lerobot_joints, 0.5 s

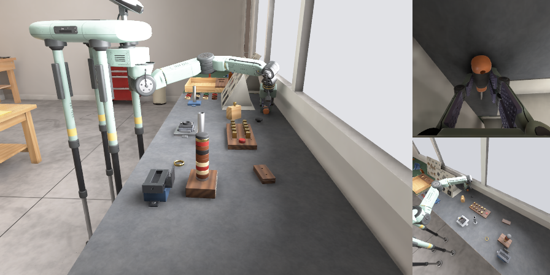R joints -43 106 101 67 -83 -98 -115, 844 223 29, -3 47 -88, -100 -7 0, 33. Torso joints 601. Base. Camera 877 -1285 417, -22 91 -36, 97 24 0
{"j1.pos": -42.8, "j2.pos": 105.5, "j3.pos": 101.3, "j4.pos": 66.9, "j5.pos": -83.5, "j6.pos": -98.3, "j7.pos": -115.2, "grip.pos": 27, "t1.pos": 601.2, "forward.pos": 0.0, "left.pos": 0.0, "turn_left.pos": 0.0}

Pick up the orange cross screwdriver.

{"j1.pos": -42.1, "j2.pos": 110.1, "j3.pos": 98.1, "j4.pos": 67.4, "j5.pos": -86.4, "j6.pos": -102.9, "j7.pos": -114.7, "grip.pos": 24, "t1.pos": 601.0, "forward.pos": 0.0, "left.pos": -0.1, "turn_left.pos": 0.0}
